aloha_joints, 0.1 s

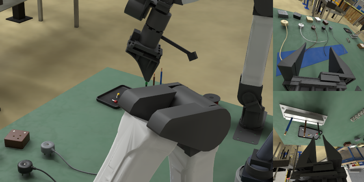R joints 7 -1 108 53 85 -10, 365 -254 111, 33 13 -93, -32 95 2, 26. L joints -58 8 139 54 20 80, 315 379 112, 74 -59 -32, -56 -80 19, 75. Camera -34 875 679, 32 -83 -46, -93 -38 4
[-1.017, 0.133, 2.425, 0.937, 0.351, 1.401, 1.00, 0.125, -0.026, 1.891, 0.924, 1.480, -0.177, 0.35]

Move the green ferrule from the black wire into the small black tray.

[-1.017, 0.133, 2.425, 0.937, 0.351, 1.401, 1.00, 0.128, -0.012, 1.908, 0.898, 1.480, -0.176, 0.29]
